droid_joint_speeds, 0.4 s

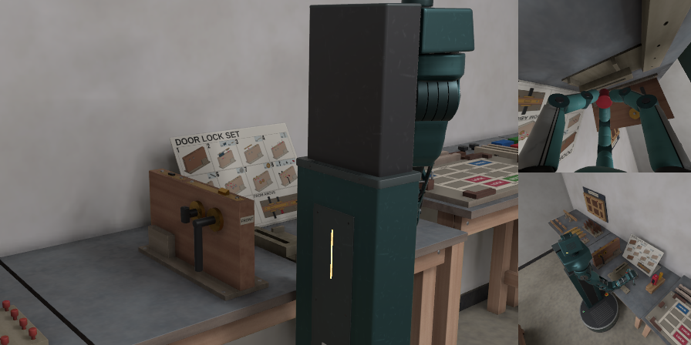R joints -60 23 112 26 -114 -128, 138 392 102, -74 10 -66, -58 -60 56, 18, tips 0 -18 151, 14 8 151, -15 9 151. Torso joints 539. Base. Camera -981 -899 592, 56 80 -23, 82 -58 0

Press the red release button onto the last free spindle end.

[-0.30, -0.18, 0.10, 0.49, 0.00, 0.72, 0.87, 0.000, 0.000, 0.000, 0.000, 0.000, 0.000, 0.000, 0.000, 0.000, 0.000, 0.000, 0.000, 0.000]
